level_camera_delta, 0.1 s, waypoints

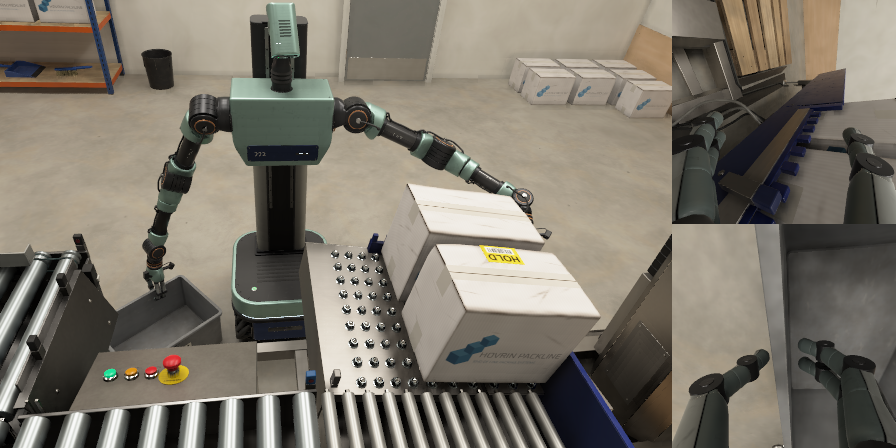R -654 1454 1323, -13 99 -9, 73 3 -68, 31, tips 0 -25 145, 12 23 147, -12 23 147. L 671 956 1042, 1 46 -89, -11 -88 -45, 126, tips 0 75 145, 12 -74 147, -12 -74 147. Camera 1613, 4 62 79, 100 -7 0

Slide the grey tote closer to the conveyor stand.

R500500501500500500501t500500500i500500500m500500500 L500499500500502500500
